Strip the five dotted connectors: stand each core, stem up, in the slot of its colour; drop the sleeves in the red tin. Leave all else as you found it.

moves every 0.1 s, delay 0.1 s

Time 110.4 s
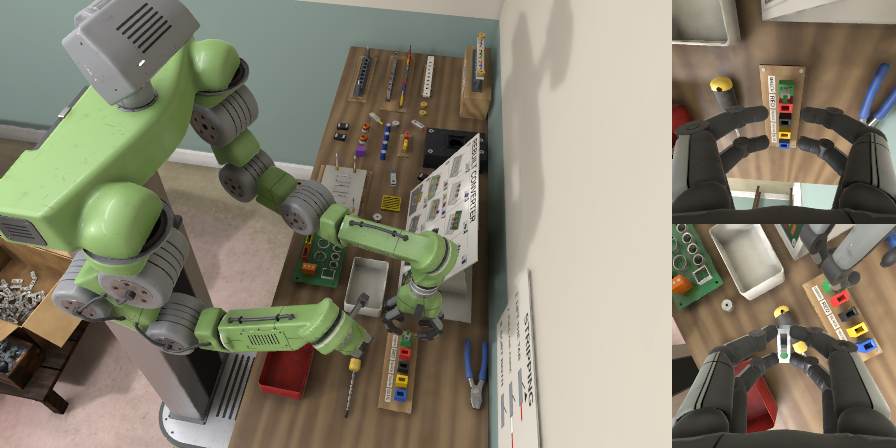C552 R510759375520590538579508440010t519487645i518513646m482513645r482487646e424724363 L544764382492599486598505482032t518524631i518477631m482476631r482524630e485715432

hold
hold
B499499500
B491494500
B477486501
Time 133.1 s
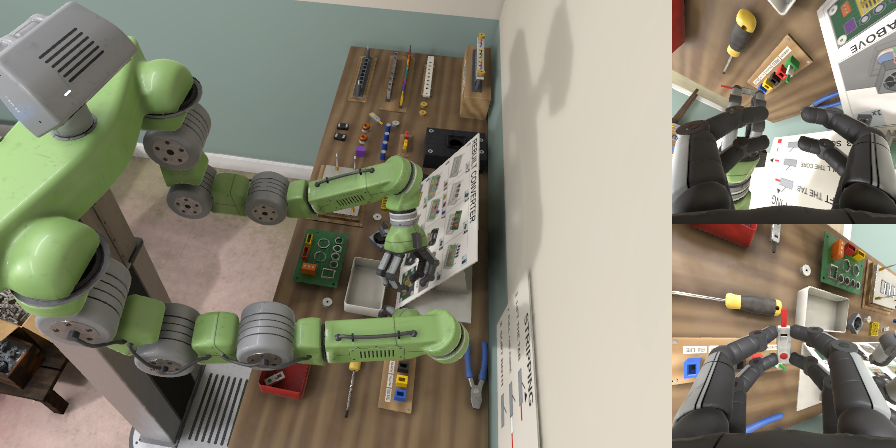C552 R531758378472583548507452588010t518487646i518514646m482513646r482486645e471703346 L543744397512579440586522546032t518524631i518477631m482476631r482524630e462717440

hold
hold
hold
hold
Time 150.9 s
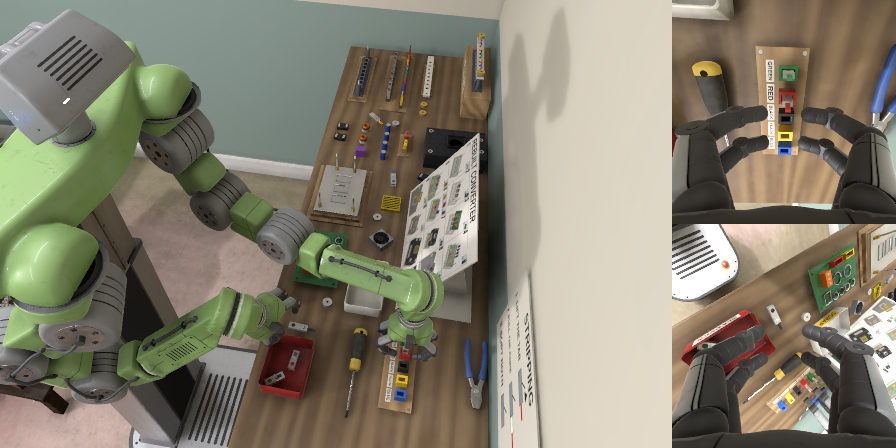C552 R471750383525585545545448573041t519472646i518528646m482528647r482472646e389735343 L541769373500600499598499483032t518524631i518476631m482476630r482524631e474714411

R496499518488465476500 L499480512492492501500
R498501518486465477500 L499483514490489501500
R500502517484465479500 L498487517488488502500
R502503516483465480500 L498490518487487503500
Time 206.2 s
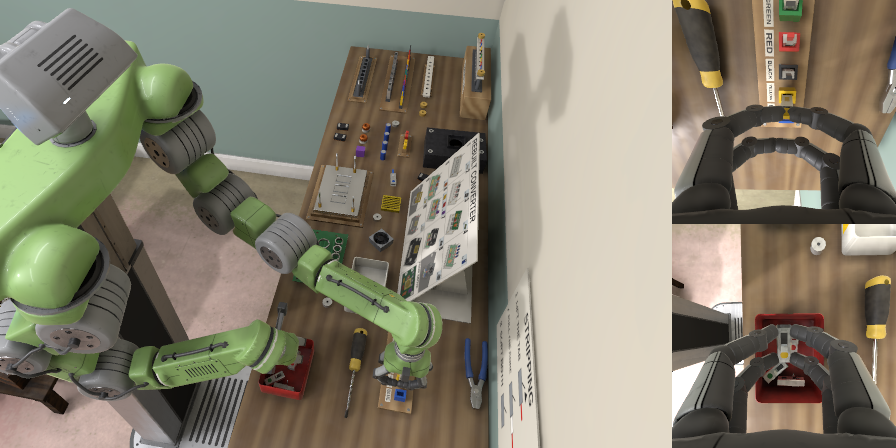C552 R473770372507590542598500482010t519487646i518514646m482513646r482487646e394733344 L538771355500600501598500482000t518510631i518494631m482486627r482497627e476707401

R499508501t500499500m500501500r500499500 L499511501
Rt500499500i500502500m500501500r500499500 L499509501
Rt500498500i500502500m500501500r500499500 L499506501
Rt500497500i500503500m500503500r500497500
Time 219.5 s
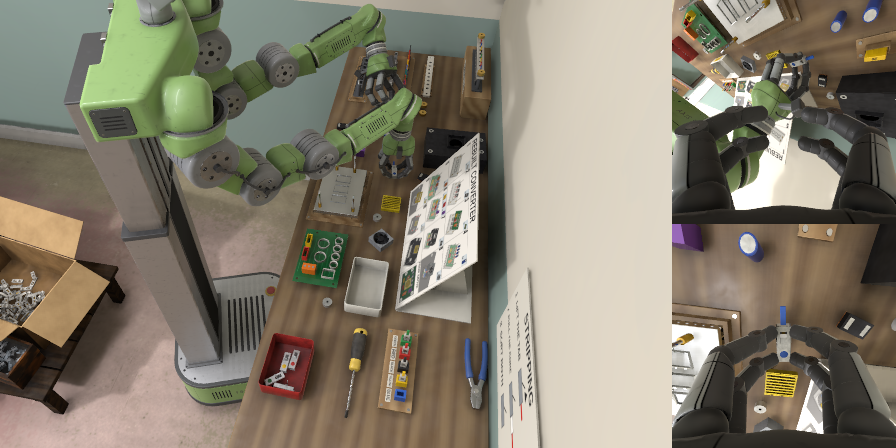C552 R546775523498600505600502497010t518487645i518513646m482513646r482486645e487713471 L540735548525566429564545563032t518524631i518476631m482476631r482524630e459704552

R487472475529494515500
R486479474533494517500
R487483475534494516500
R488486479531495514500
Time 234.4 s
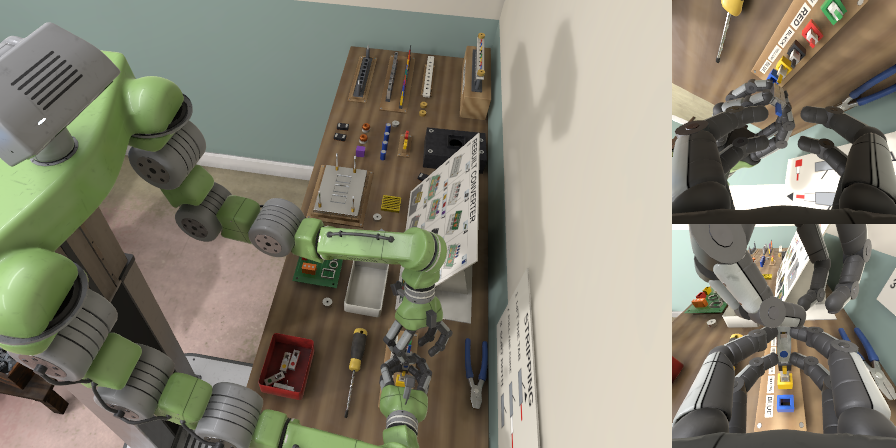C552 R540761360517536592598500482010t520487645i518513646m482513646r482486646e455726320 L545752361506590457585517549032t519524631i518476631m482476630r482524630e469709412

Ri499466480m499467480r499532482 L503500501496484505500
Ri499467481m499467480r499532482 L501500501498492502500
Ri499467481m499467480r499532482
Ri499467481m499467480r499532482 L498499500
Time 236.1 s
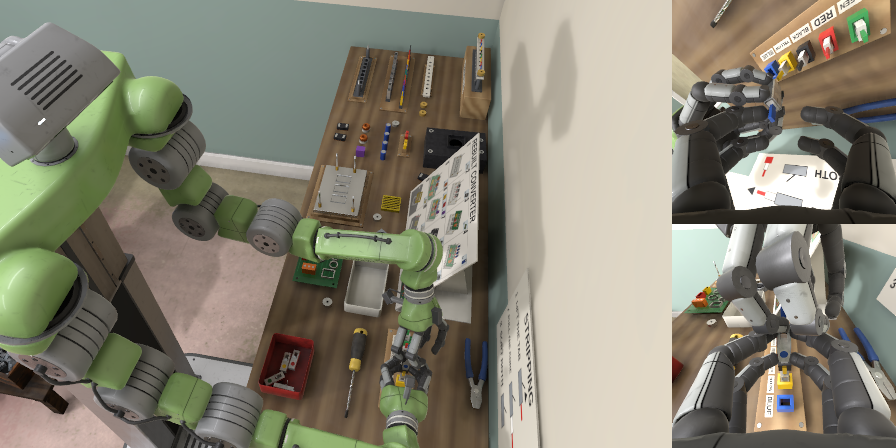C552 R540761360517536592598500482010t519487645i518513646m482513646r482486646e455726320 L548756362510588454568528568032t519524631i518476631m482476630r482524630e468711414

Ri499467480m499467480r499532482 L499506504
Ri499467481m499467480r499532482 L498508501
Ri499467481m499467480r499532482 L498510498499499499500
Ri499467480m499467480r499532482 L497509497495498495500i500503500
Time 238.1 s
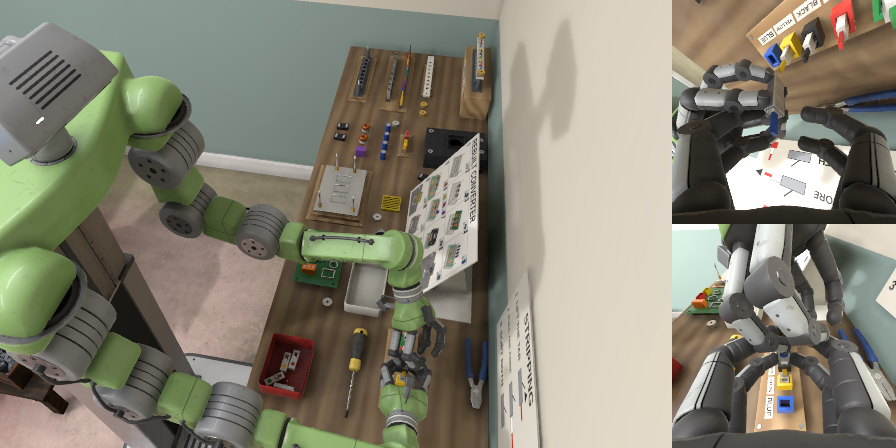C552 R540760360517535592598500482010t519487645i518513646m482513646r482486646e455726320 L548756359518581444574527562036t519524631i518472636m482477630r482524630e461720417

L497489496521534503500i500490501m500499500
L490492499516537496500i500488502r500495500
L483495503508539490500t500498500r500495500
L481499505502538487500
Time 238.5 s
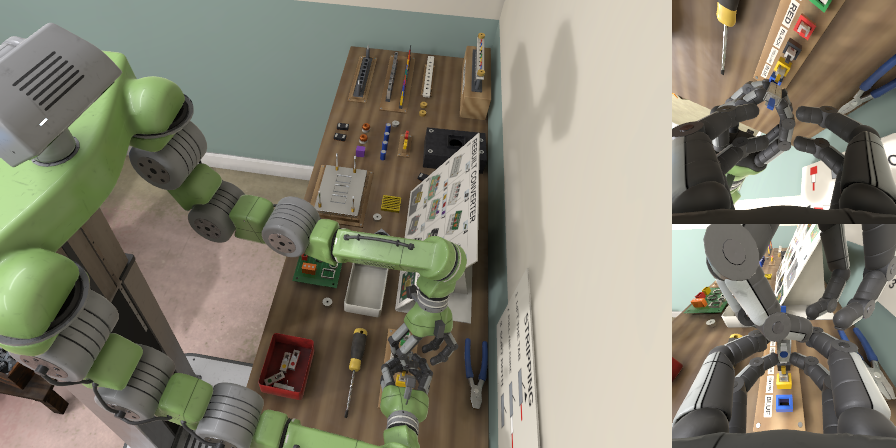C552 R540761360517536592598500482010t519487645i518513646m482513646r482486646e455726320 L546753359493593464597515521037t519519631i518466636m482476630r482518630e477703408

L483502505499534488500t500498500r500495500
L490502503499521493500r500495500
Lr500495500
Lr500495500
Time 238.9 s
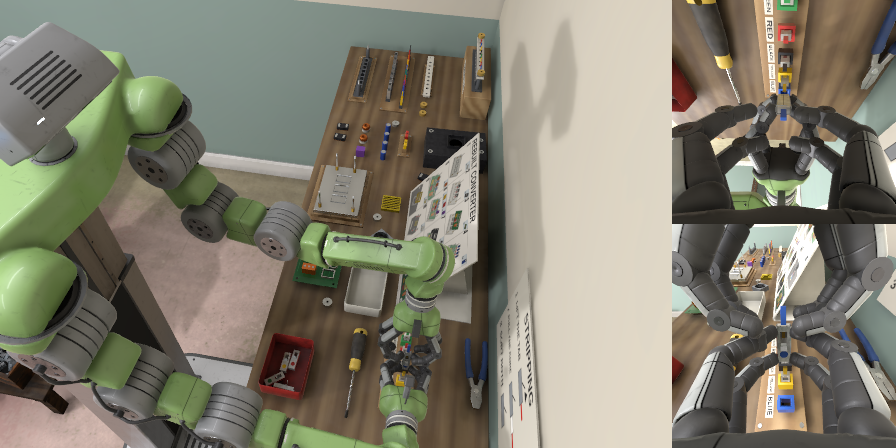C552 R540761360517536592598500482010t519487645i518513646m482513646r482486646e455726320 L540754360493594467598501481037t519517631i518464636m482476630r482513630e474707409

L499499500r500495500
Lt499499500r500495500
Lt500504500r500495500
Lt500501499i500504499m500503499r500498499
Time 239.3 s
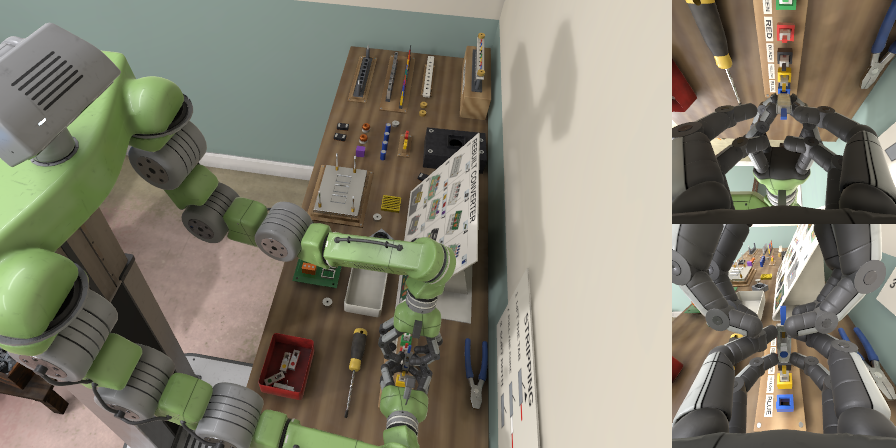C552 R540761360517536592598500482010t519487645i518513646m482513646r482486646e455726320 L540754360492594467598502482036t518516631i518464636m482476630r482507631e474707408

Lt500496497i500514496m500511496r500492495
Lt500497500i500504494m500505500r500498500
Lt500498501i500501495m500504501
Lt500499502i500499498m500502503r500502503
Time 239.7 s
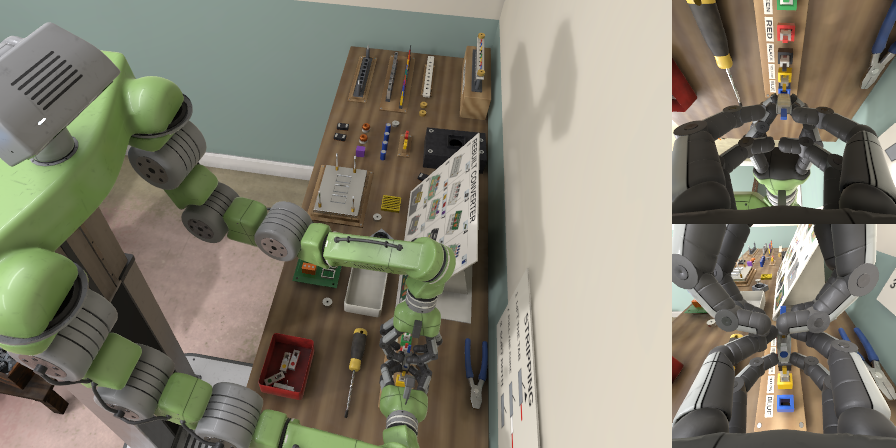C552 R540761360517536592598500482010t519487645i518513646m482513646r482486646e455726320 L540754360492594467598502482027t519515630i518473632m482482629r482502629e474707408

Li500505499m500504501
Lt500497500i500505500m500505500
Lt500496500i500505500m500505500
Lt500496500i500505500m500505500
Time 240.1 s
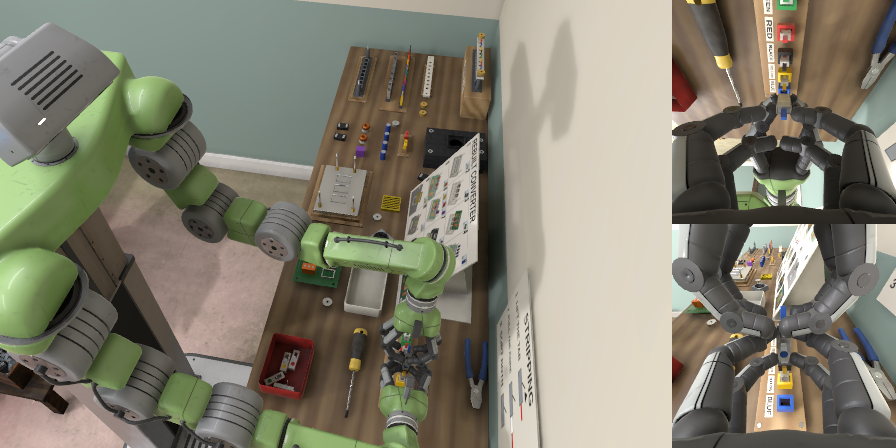C552 R540761360517536592598500482010t519487645i518513646m482513646r482486646e455726320 L540754360492594467598502482024t519514631i518474630m482485631r482504631e474707408

Lt500496500i500505500m500505500
Lt500497500i500505500m500505500
Lt500496500i500505500m500505500
Lt500501499i500505500m500506499
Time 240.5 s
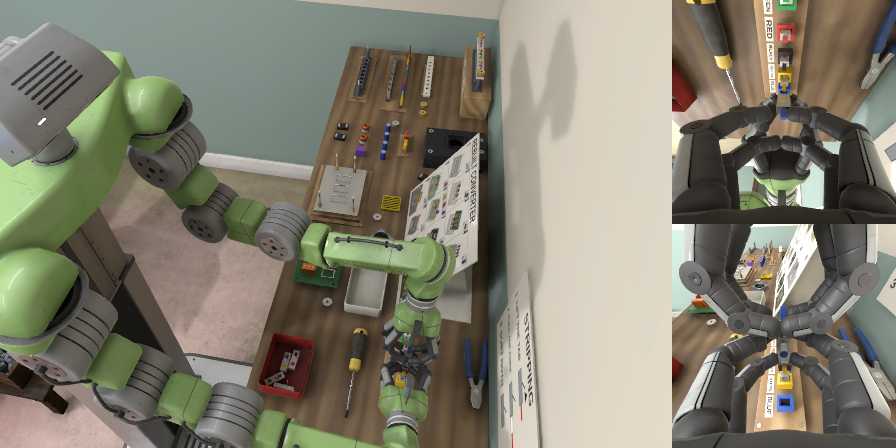C552 R540761360517536592598500482010t519487645i518513646m482513646r482486646e455726320 L540754360492594467598502482013t519509631i518480630m482491631r482504631e474707408

Lt500502499i500505500m500505499
Li500505500r500499499
Lt500501500i500505500
Li500505500
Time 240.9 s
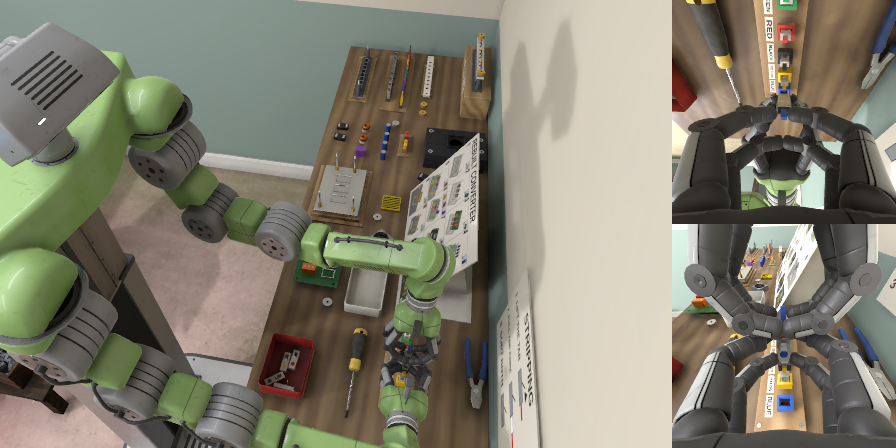C552 R540761360517536592598500482010t519487645i518513646m482513646r482486646e455726320 L540754360492594467598502482009t519510630i518486631m482493632r482506632e474707408

Li500505500
Li500505500
Li500502500
Lt500494497i500508495m500510494r500490494
Lt500488493i500516489m500518487r500482487
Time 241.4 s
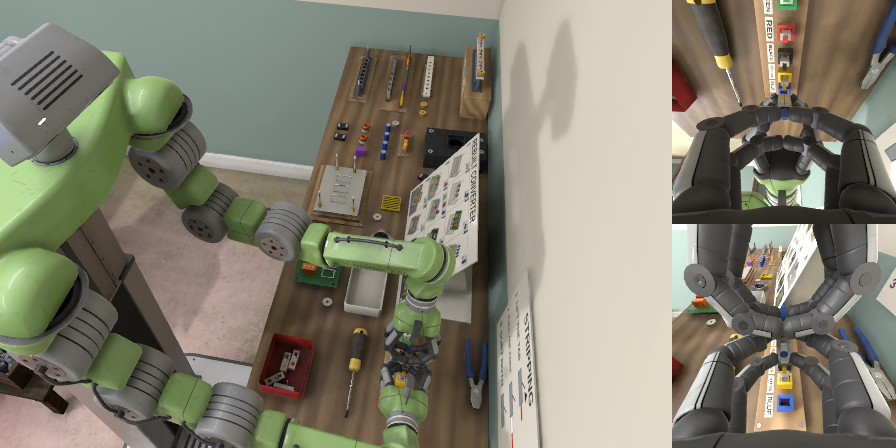C552 R540761360517536592598500482010t519487645i518513646m482513646r482486646e455726320 L540754360492594467598502482004t519511631i518490631m482493632r482506632e474707408

Lt500485490i500521484m500523482r500477482
hold
Li500521485m500524482r500477482
hold
Lm500523483
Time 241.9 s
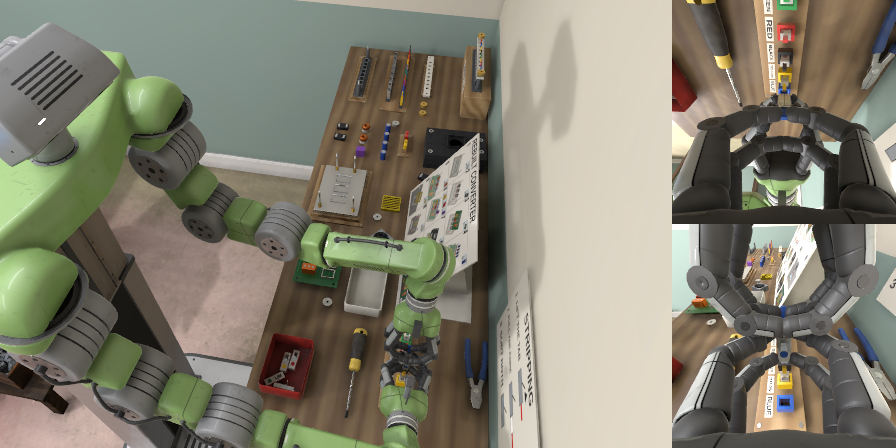C552 R540761360517536592598500482010t519487645i518513646m482513646r482486645e455726320 L540754360492594467598502482001t519508630i518491630m482495630r482505630e474707408

R498500501 L499500501
R498503500500500499500 L498502501499500499500
R498506500 L498505500499500498500
R498507500499499499500t500523488i499467481r499533481 L498507500
R498508500 L499508500
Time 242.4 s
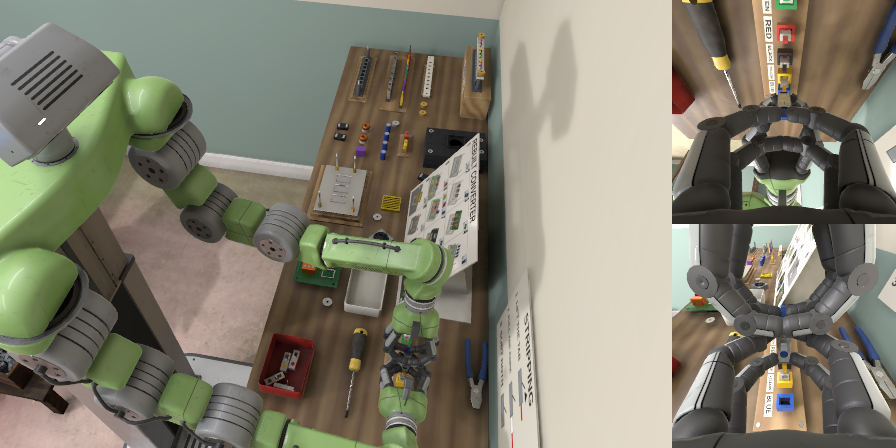C552 R540763360517535592598499482010t519487645i518513646m482513646r482486645e455727320 L540756360494594466598500482001t519508630i518491630m482495631r482504630e473709409

R498508500500500500500 L499508500
R498507500 L499506500
R498505500 L499502501
R498505499
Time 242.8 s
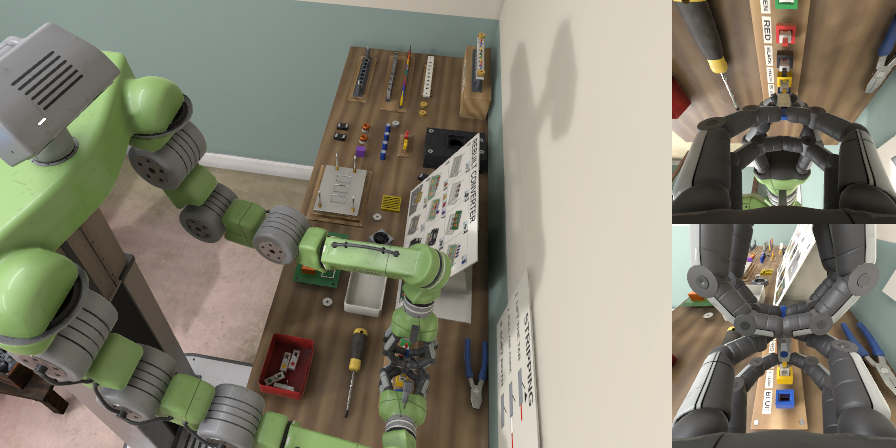C552 R540766359516536592598499483010t519487645i518513646m482513646r482486645e456727320 L540759360494594466598500482001t519508630i518491630m482495631r482504630e472711409

R498506499 L499497502
R497508498 L499495502
R497509497 L500495502
R498510497 L501495502
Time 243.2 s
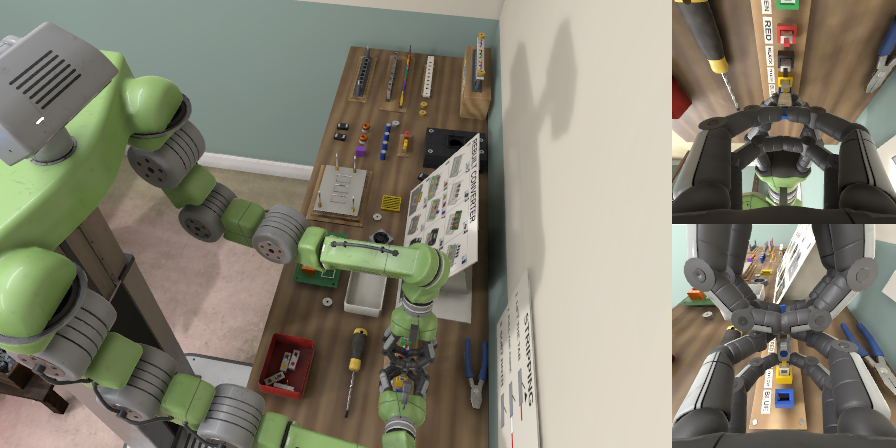C552 R540766359517535592598498483010t519487645i518513646m482513646r482486646e456727319 L540758360494594466598500482000t519508631i518492631m482495631r482504630e472711409

L501495503t500485489
Ri500466480 L500495502
R498497501 L499489504
R498494502 L499480507
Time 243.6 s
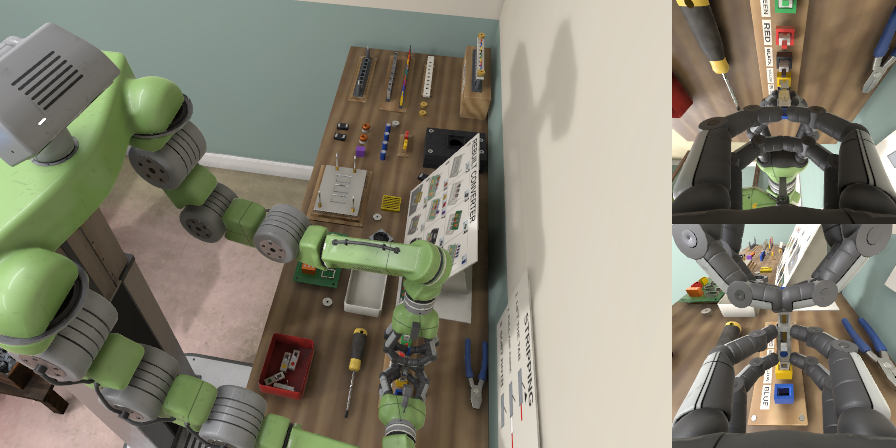C552 R540769359517535592598499483010t519487645i518513646m482513646r482486646e457727319 L540757361494594466598500482001t519508631i518492630m482495631r482504630e473710409

R498491503 L500474509
R498491504 L500473510
R499491504 L501475509
R500490502 L500480507
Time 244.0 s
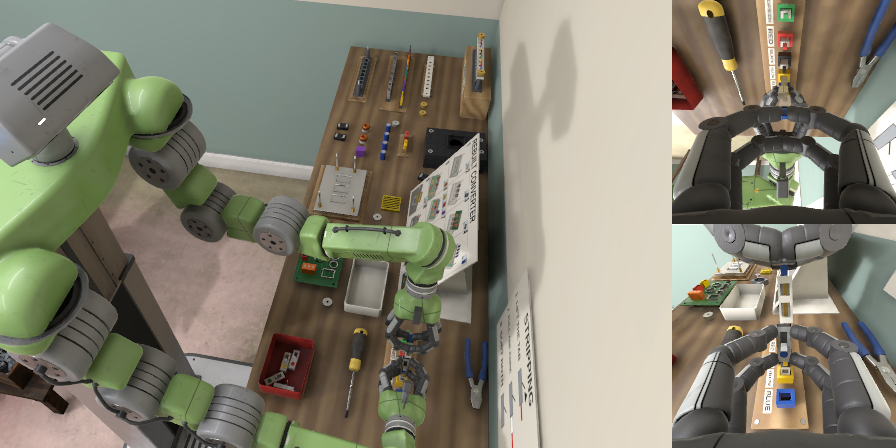C552 R540766360517536592598499483010t519487645i518513646m482513646r482486646e455727320 L541746364494594466598500482001t519508631i518492630m482495631r482504630e473705410

R498490495499500500500 L500489504
R494489488497500500500 L499496501
R481485481493500501500 L498502496502500500500
R465483481488500502500 L496505491505500499500
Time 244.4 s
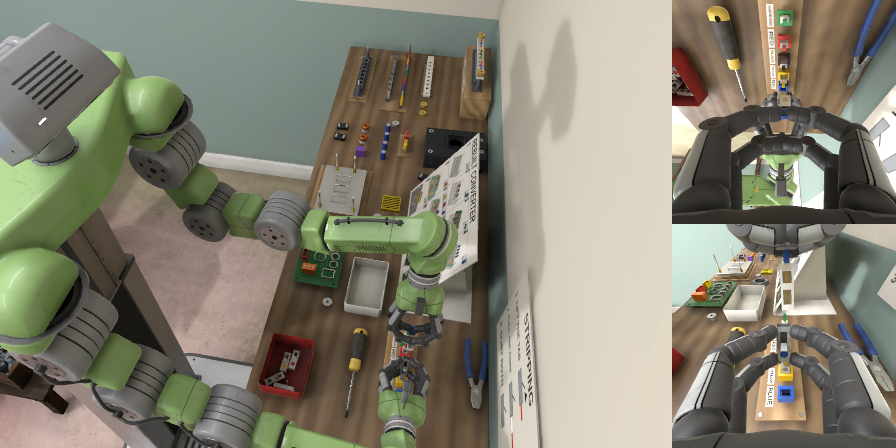C552 R538762356517539591598499483010t519487645i518513646m482513646r482486646e454727319 L541743365494594466598500482001t519508631i518492630m482495631r482504630e474702411

R449488494485500503500 L494510483510500498500
R438495510483499504500 L493515475513500497500
R434499519481499505500 L492520468516500496500
R434500521480499505500e446506522 L492524466517500496500
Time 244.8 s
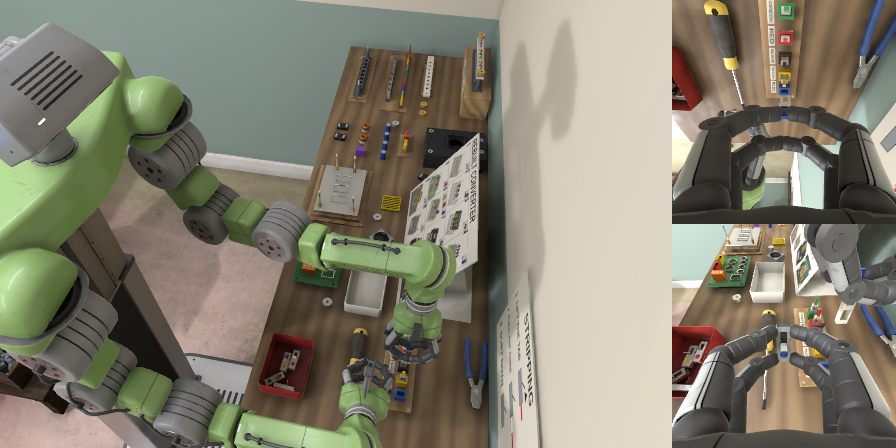C552 R516758355516560579598498482010t519487645i518513646m482513646r482486646e435731323 L540748357496598481598501482001t519508631i518492630m482495631r482504630e474702404

R434501522479499505500e447503519 L494527473514500497500
R435502522479499506500e449499516 L496529482509500497500
R439501521480499506500e454495510 L498528491505499498500
R446501519482499505500e461494504 L498526498
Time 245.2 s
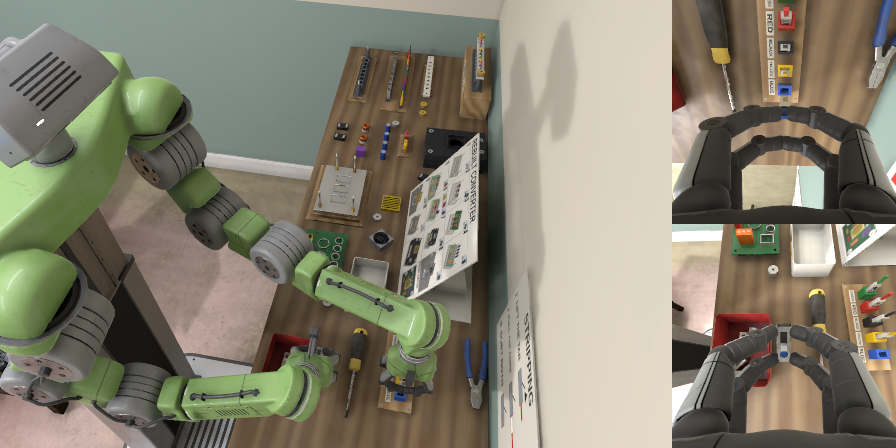C552 R489759363512581557598499481010t519487645i518513646m482513646r482486646e411733332 L538760347499600499598501482000t519508631i518492630m482495631r482504630e475703392

R460501514487499504500e472495500 L499521501
R474501509492499503500e484496499 L499516501
R487500505496499502500e494498499 L500508500
hold
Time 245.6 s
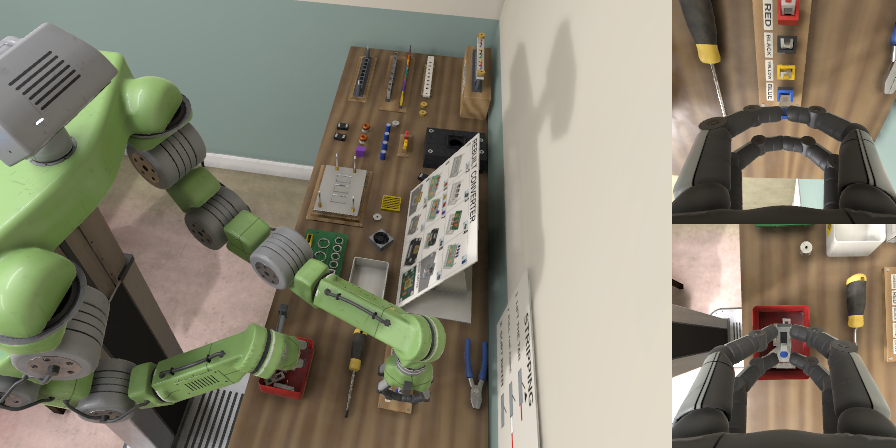C552 R474760367509590542598499481010t519487645i518513646m482513646r482486646e398731333 L537768347499600500598501482001t519508631i518492630m482495631r482504630e475706391

hold
Lt499485488i501520486
hold
hold
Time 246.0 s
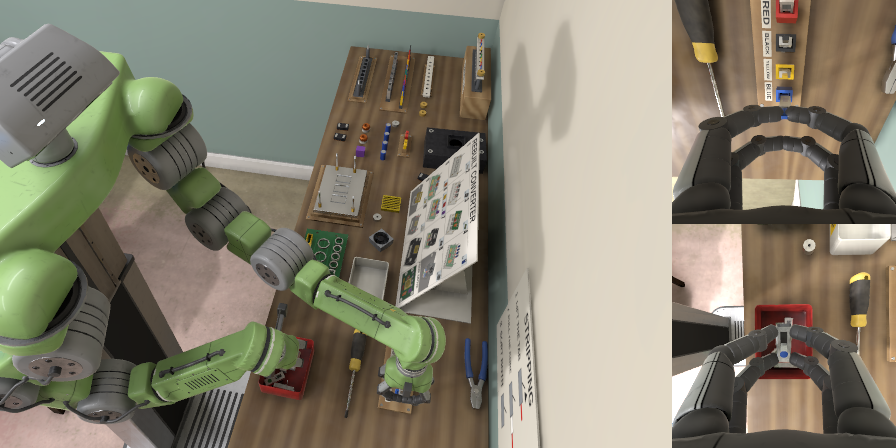C552 R474760367508591542598500482010t519487645i518513646m482513646r482486646e397731332 L538769347499600500598501482001t519508631i518492630m482495631r482504630e474707391

hold
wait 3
R499500501
hold
hold
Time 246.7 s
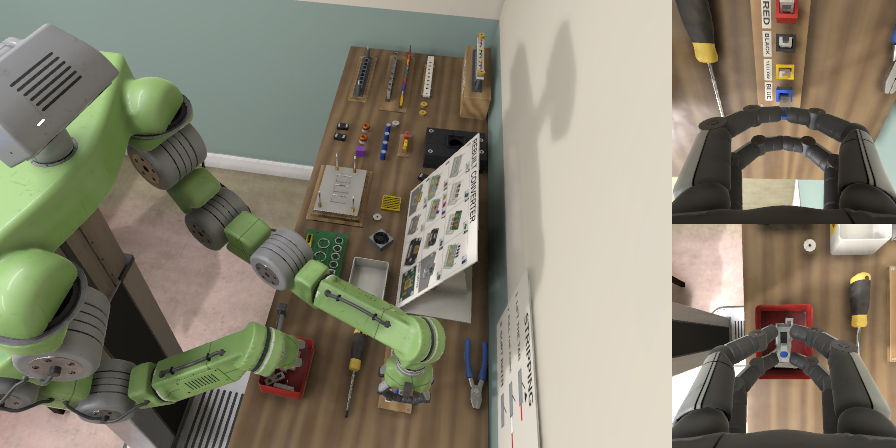C552 R474760367508591542598500482010t519487645i518513646m482513646r482486646e397731332 L538768347500600500598500482001t518508630i518492631m482495631r482504630e474707391

R500506501 L498501502
R500513501 L498503503
R499523501 L498504503
R499529501t500517492i500474487m500474487r500526487 L499505502
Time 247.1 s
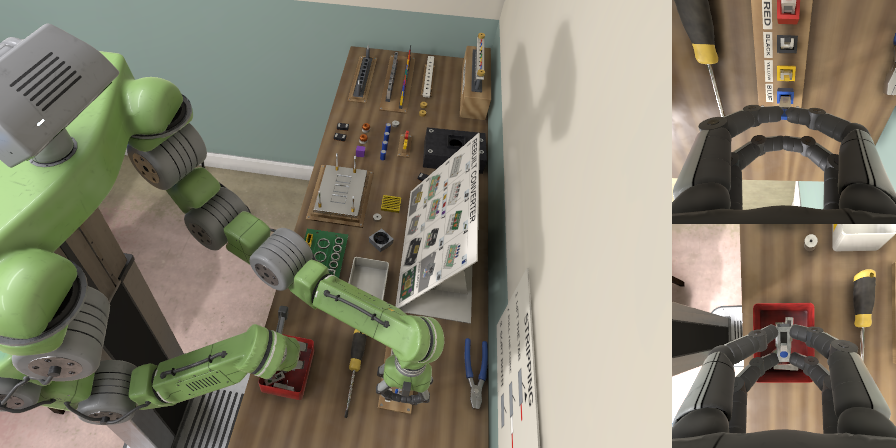C552 R474764367507591542598500482010t519487645i518513646m482513646r482486646e397732332 L537769348500600500598500482001t518508630i518492631m482495631r482504630e474708391

R499526501t500506498i500490497m500490497r500509497 L499508501
R499517501t500499500i500501500m500501500r500499500 L499509501
R499508501t500499500i500501500r500499500 L499510501
Rt500499499i500502499m500501499r500499499 L499510501
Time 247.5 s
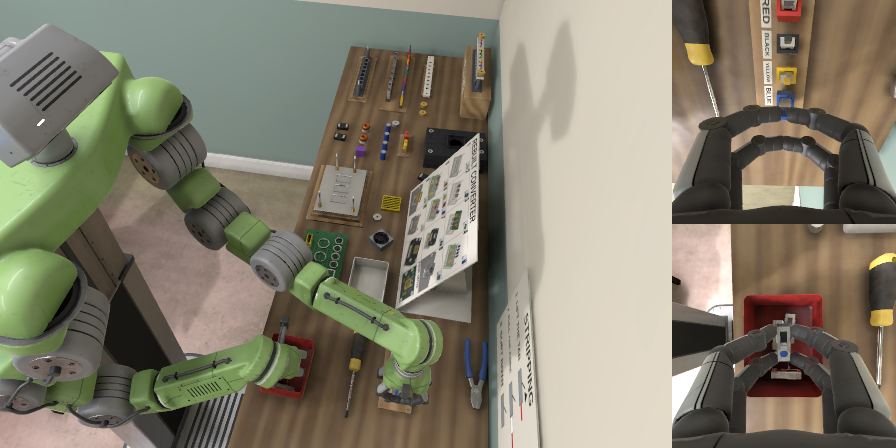C552 R474774367507591542598500482014t519485646i518515647m482515646r482485646e395736332 L537773348499600500598501482001t518508630i518492631m482495631r482504630e474709392

Rt500498499i500502499m500502499r500499499 L499506501
R499500500r500498500
Rt500498500m500502500r500498500
Ri500502500m500502500
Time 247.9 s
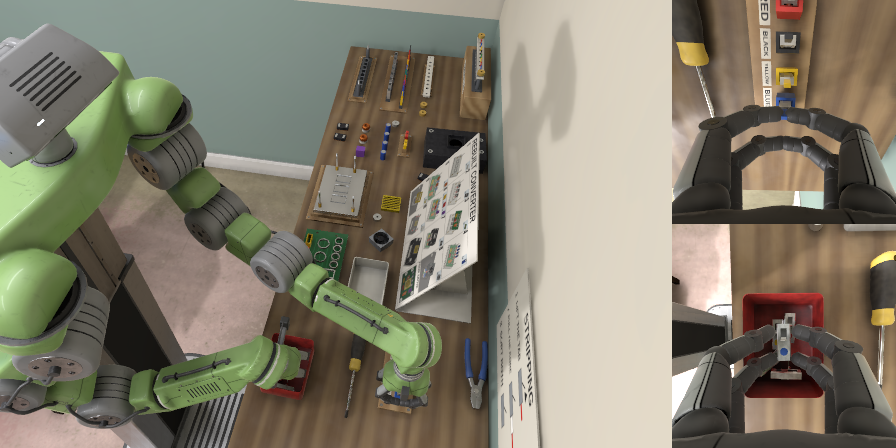C552 R474774367508591542598500482018t519483645i518517646m482516645r482483646e395736332 L537775348500600500598500482001t518508630i518492631m482495631r482504630e474710392

Rt500499501i500502501m500502501r500498501
Rt500498501i500502501m500502501
Rm500502501
Rr500499500
